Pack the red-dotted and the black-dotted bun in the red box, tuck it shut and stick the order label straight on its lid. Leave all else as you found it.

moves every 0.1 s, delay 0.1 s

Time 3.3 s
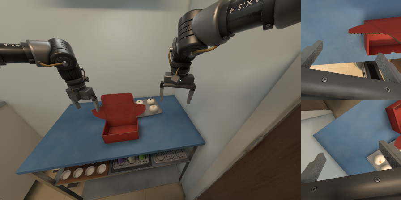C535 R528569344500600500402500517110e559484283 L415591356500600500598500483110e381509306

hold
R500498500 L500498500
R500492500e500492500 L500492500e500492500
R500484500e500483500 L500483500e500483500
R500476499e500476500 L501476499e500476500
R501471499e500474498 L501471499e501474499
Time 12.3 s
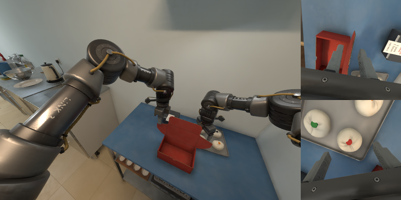C535 R588645354517598504526500403087e607549306 L516617358499600500546501589031e466521327

L500500500500500500500
hold
L500500500
hold
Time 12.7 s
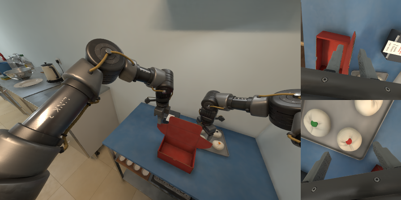C535 R589645354517598504526500403087e607549306 L516617358500600500546500589031e466521327

hold
hold
R501515502
R503529504500501500500
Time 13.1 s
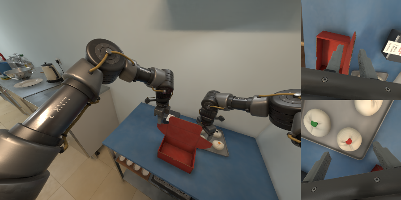C535 R589645354517598505526500403087e607549306 L516617358500600500546500589031e466521327

R504537504
R504534504
R503531502
R504527501
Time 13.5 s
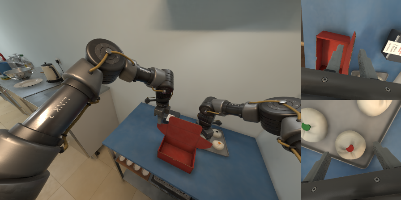C535 R590657355517598504525500403087e605558307 L516617358500600500546500589031e466521327

R503517500
hold
hold
R500500500500500500473
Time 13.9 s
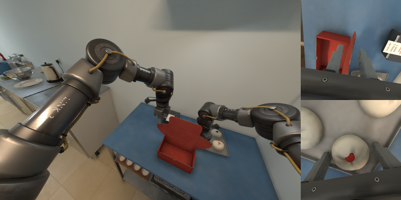C535 R591664356517598504525500403087e604563308 L516617358500600500546500589031e466521327

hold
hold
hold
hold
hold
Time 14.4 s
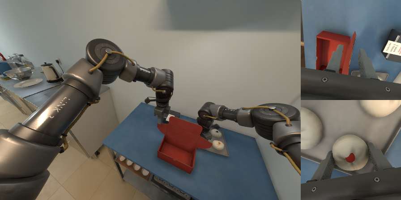C535 R591665356517598504525500403060e604563308 L516617358500600500546500589031e466521327

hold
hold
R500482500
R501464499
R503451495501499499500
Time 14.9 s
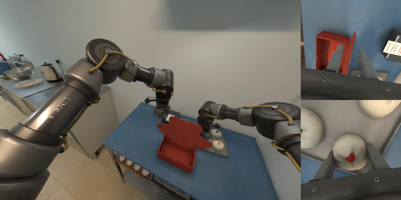C535 R591660356517598504525500403061e604562308 L516617358500600500546500589031e466521327

R507451486e519462489
R516459472500498499500
R525471458500498499500
R529483448500497499500
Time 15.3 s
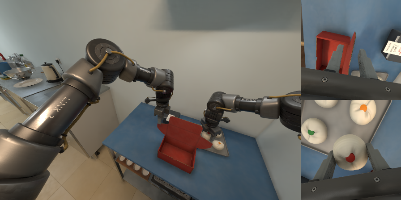C535 R596643348518598505527500404060e613548303 L516617358500600500546500589031e466521327

R529488443500497498500
R521492439500497498500
R509493437500497498500e530490469
R490496440501497498500e511484485
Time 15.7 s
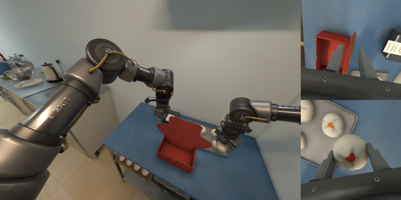C535 R605638326520598508531501405060e630543289 L516617358500600500546500589031e465521327

R474498445500497498500e492485504
R456500460500497498500e471490526
R444501476500497498500e447486543
R437501494500497498500e431486550
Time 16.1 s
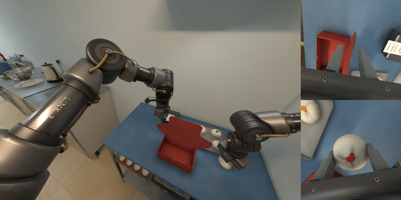C535 R590638307523597510536502407060e623537294 L516617358500600500546500589031e465521328

R435501506499497498500e427491545
R436502518499497498500e430498537
R440503526500497499500e435502528
R443502533501497499500
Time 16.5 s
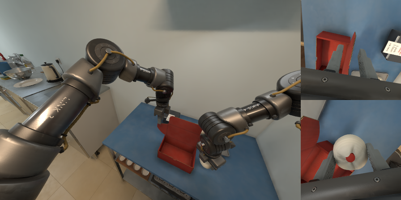C535 R569638311525596511539500408060e602534306 L516617358500600500546500589031e466521327

R446503535501497499500
R447503536501497498500e439497511
R447503537e438495507
R450502535501497499500
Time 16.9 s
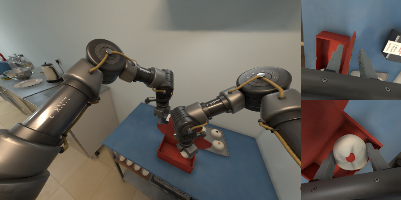C535 R547639324527596513543500410060e579535313 L516617358500600500546500589031e466521327

R458501529501498499500
R475501517
hold
R500500501
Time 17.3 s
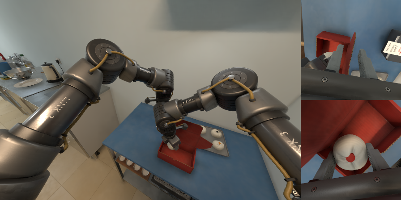C535 R534640334528595514544500410060e561536314 L516617358500600500546500589031e466521327

hold
R500500500500499500500
hold
hold
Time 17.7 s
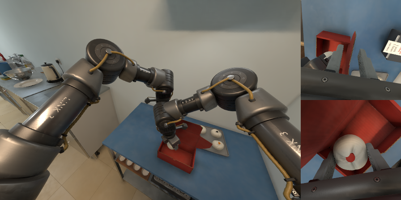C535 R533640335528595514545500411060e560537315 L516617358500600500546500589031e466521327

hold
R501517501
R501534502
R500546503
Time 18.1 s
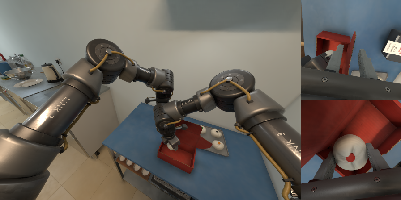C535 R533644335528595514545500411060e560538315 L516617358500600500546500589031e466521328

R500545504e497542504
R500538502e501538503
R501529500500500500511
R501516499
